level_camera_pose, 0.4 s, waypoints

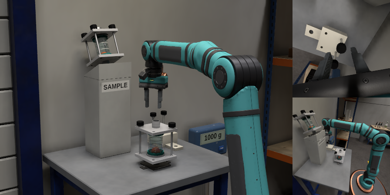R 32 364 1691, 0 100 1, -95 0 32, 43. Camera 529, 0 19 98, 100 -1 0
R508591673500600501405500532043

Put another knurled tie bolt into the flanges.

R508600673
